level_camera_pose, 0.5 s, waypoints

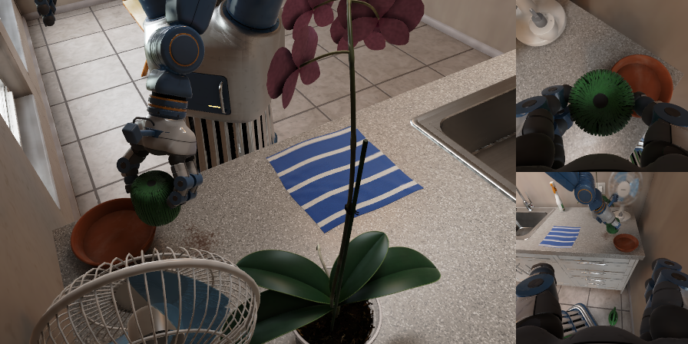R -366 306 802, 51 44 -74, -84 9 -53, 115, tips 0 -72 116, 15 70 117, -15 70 117. L -186 472 443, -21 80 -56, -93 0 36, 63, tips 0 44 116, 15 -42 117, -15 -42 117. Camera 1505, -3 71 71, 100 5 0
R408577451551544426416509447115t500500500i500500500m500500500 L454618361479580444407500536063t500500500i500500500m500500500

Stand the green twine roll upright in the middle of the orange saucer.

R409576451 L432624361470580448413500549049t500483497i500514497m501514497
